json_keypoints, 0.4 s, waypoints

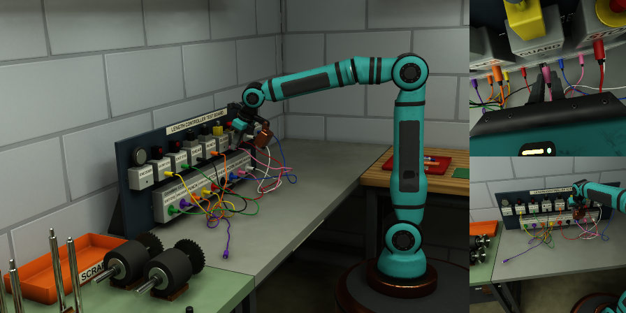R 635 264 199, 42 8 -90, 20 -98 1, 14. Camera -695 1761 668, 64 -72 -25, -75 -65 -5
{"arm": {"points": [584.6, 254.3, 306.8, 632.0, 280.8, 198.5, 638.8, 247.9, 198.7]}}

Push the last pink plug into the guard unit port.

{"arm": {"points": [591.9, 254.7, 307.0, 641.1, 274.7, 198.9, 645.1, 255.2, 199.0]}}
